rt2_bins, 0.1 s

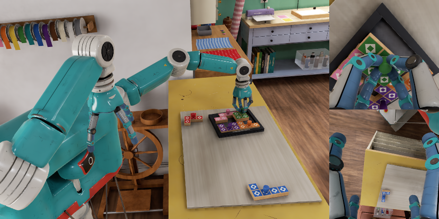R 288 31 375, 0 0 -100, 0 100 0, 126, tips 0 -73 123, 72 0 123, 0 72 123, -72 0 123. L 371 761 68, 5 4 -100, 74 66 6, 13, tips 0 14 123, 12 0 123, 0 -12 122, -14 0 123. Base. Camera 752 -352 770, -52 69 -51, 82 56 -9

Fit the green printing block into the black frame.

0 128 128 128 128 128 128 0 128 128 128 128 128 128 128 128 128 128 128 128 128 128 126 128 128 128 255 128 128 128 128 128 128 128 128 128 128 128 128 128 128 128
